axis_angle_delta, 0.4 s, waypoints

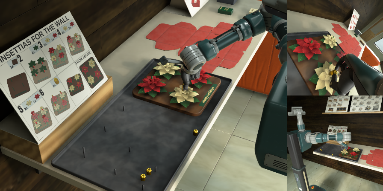R 472 -357 81, 0 0 -100, 39 -92 0, 5, tips 18 32 106, 18 61 109, 6 45 63, -10 43 56, -22 42 51. Base. Camera 32 806 955, 38 -71 -60, -88 -47 -1

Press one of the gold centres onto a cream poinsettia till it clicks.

position: -0.1 0.4 1.4; rotation: 0.02 0.03 1.00 2.0; gripper: 1.4; thumb: -0.1 -0.6 0.0; index: -0.1 0.7 -0.1; middle: 0.0 -0.2 0.5; ring: 0.0 -0.2 0.4; little: 0.0 -0.1 0.3
base: 0.0 0.0 0.1
